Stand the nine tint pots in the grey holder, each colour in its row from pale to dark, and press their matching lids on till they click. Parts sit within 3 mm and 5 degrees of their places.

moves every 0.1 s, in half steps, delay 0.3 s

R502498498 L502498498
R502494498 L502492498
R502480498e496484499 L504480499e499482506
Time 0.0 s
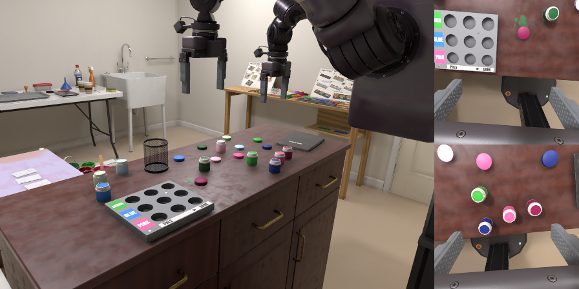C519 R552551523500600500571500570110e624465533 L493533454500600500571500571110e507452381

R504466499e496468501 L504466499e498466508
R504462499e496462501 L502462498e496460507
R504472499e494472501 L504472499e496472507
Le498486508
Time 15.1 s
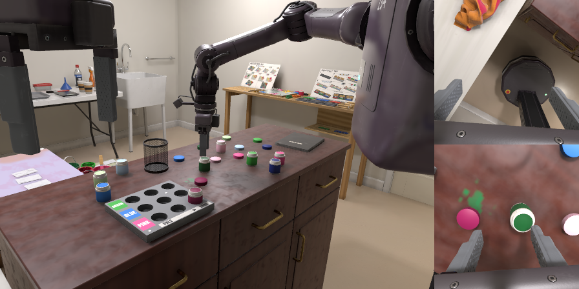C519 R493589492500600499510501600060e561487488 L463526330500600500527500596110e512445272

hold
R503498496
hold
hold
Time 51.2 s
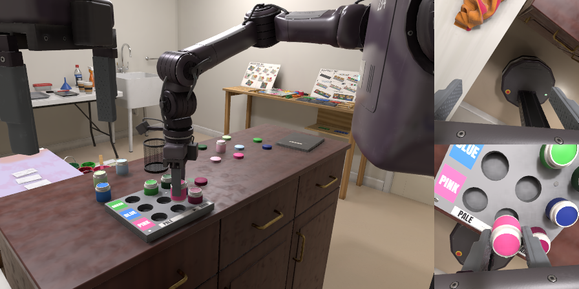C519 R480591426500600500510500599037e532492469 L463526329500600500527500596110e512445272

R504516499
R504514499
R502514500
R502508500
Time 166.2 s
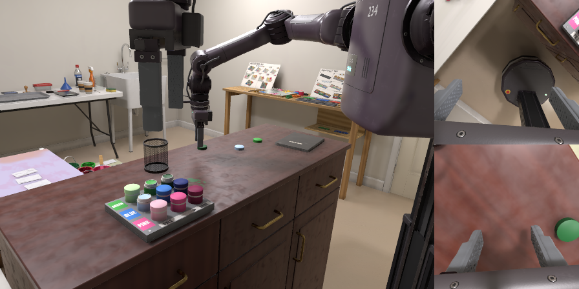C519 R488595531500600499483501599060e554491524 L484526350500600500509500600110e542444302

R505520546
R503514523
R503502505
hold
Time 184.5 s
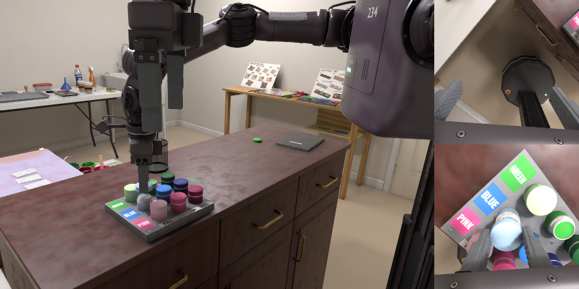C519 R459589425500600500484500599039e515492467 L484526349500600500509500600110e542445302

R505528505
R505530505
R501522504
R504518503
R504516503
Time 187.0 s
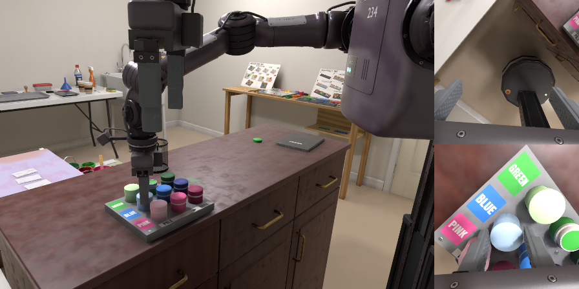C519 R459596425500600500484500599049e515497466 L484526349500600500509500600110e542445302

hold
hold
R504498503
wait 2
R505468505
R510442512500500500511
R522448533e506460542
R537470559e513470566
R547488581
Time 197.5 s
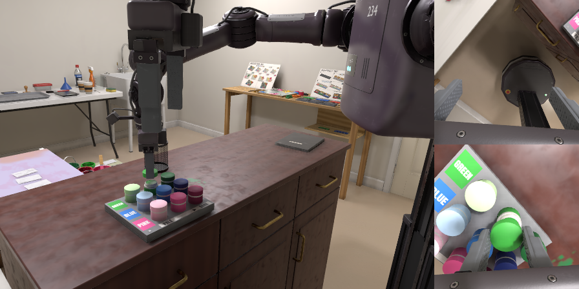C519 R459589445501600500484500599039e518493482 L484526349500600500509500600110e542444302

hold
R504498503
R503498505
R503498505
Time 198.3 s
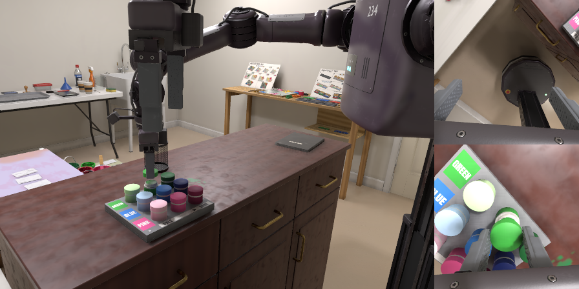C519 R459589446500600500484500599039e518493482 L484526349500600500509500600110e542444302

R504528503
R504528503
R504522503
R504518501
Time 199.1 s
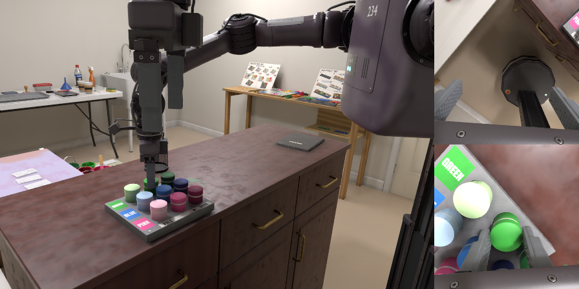C519 R459596446500600500484500599039e518497481 L484526349500600500509500600110e542444302

R504510501
R504498501
R504484501
R504480501
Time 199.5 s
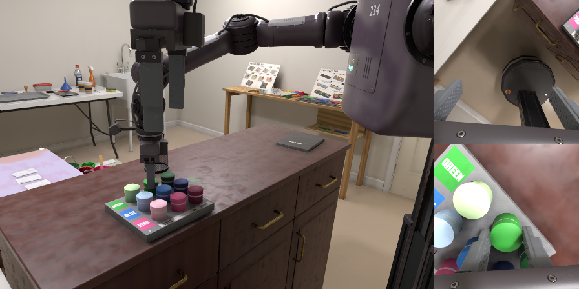C519 R459597446500600500484500599039e518498480 L484526349500600500509500600110e541444302

hold
hold
hold
hold
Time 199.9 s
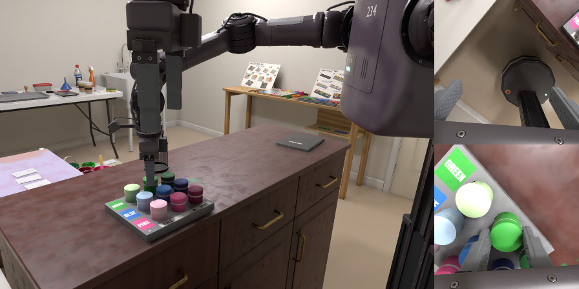C519 R459594446500600500484500599039e518497481 L483526349500600500509500600110e542445302

R504508503
R504516503500500500510
hold
hold
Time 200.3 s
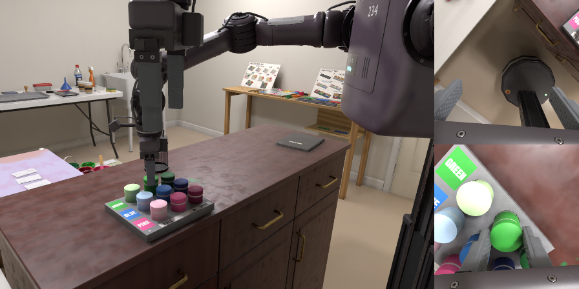C519 R459594446500600500484500599039e518497481 L484526349500600500509500600110e542444302

hold
hold
R502500500
R502500500
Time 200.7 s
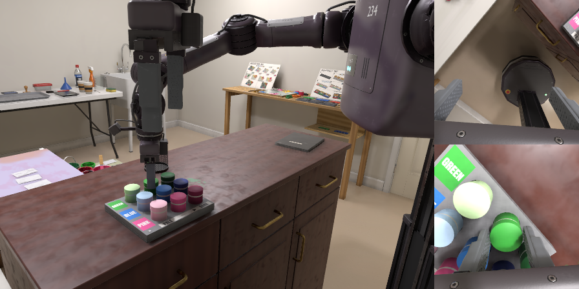C519 R459597446500600500484500599048e518498481 L484526349500600500509500600110e542444302

hold
hold
hold
R504472501
R504444501500500500540e502466502
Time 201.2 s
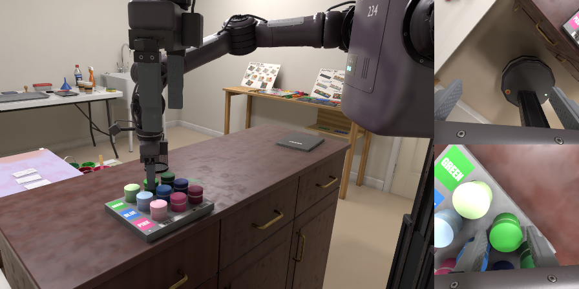C519 R459597446500600500484500599049e518498481 L484526349500600500509500600110e542444302

R504428501500500500540
R510424502500500500540e504450509
R530434504500500500540e512450523
R550448506500500500536e518454532
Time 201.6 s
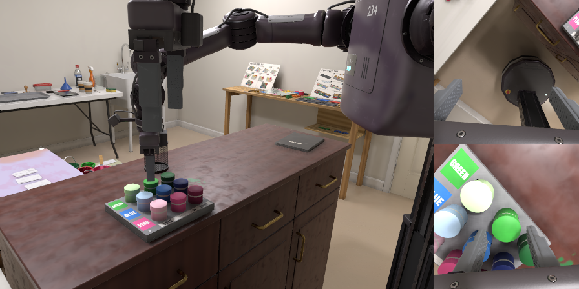C519 R459589446500600500484500599049e518494482 L484526349500600500509500600110e542444302

R566464507e525458540
R572474507
R564480507
R550484506
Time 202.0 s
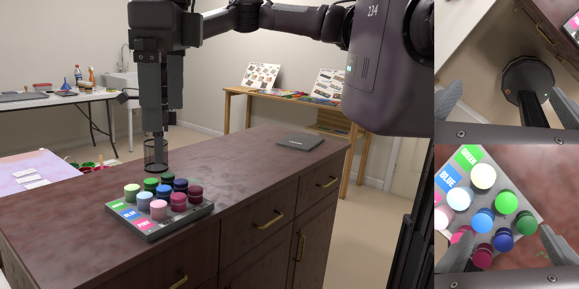C519 R466575447499600500484500599089e522483489 L484526349500600500509500600110e542444302

R528492502
R510496500
hold
hold
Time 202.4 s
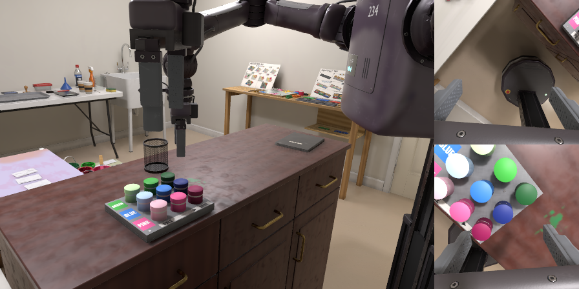C519 R479572448499600500484500599090e528479498 L484526349500600500509500600110e542445302

hold
hold
hold
R502500500
hold
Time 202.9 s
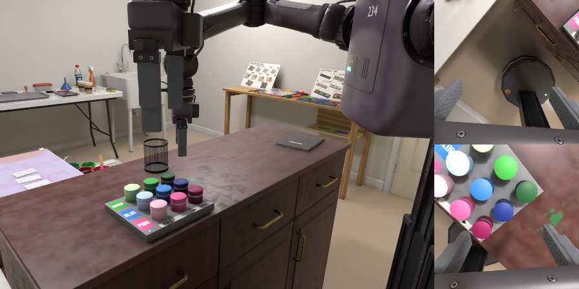C519 R479572448500600500484500599090e528479498 L484526349500600500509500600110e542445302

hold
hold
hold
hold
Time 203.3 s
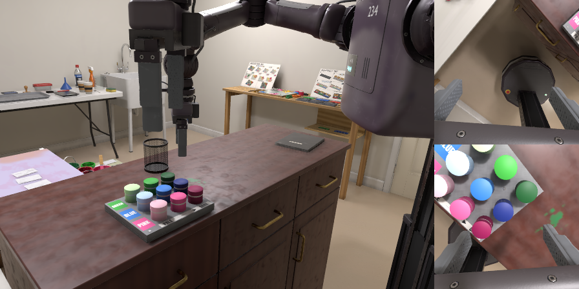C519 R479572448500600500484500599090e528479498 L484526349500600500509500600110e542445302

hold
hold
hold
hold
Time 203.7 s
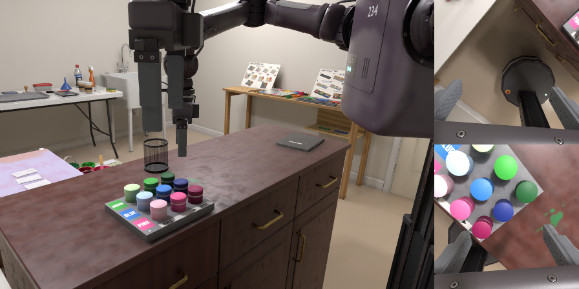C519 R479572448500600500484500599090e528479498 L484526349500600500509500600110e542445302

done
